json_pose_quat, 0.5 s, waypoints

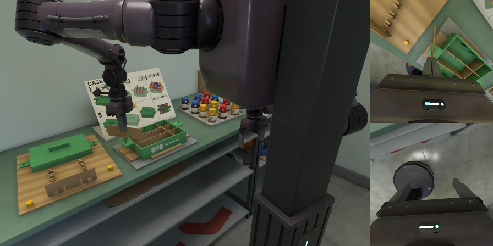R 285 -244 806, 0 0 -100, 0 -100 0, 110. L 463 276 941, 0 0 -100, 68 -74 0, 2. Base. Camera -378 443 1349, 80 -42 -43, -48 -88 -4
{"right": {"position": [0.285, -0.244, 0.806], "rotation": [0.001, 1.000, 0.000, -0.001], "gripper": 0.110}, "left": {"position": [0.463, 0.276, 0.941], "rotation": [0.001, -0.932, -0.363, -0.002], "gripper": 0.002}, "base": [0.000, 0.000, 0.000]}

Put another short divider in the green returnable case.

{"right": {"position": [0.286, -0.245, 0.804]}, "left": {"position": [0.498, 0.139, 0.918], "rotation": [0.001, -0.996, -0.090, -0.001], "gripper": 0.000}}
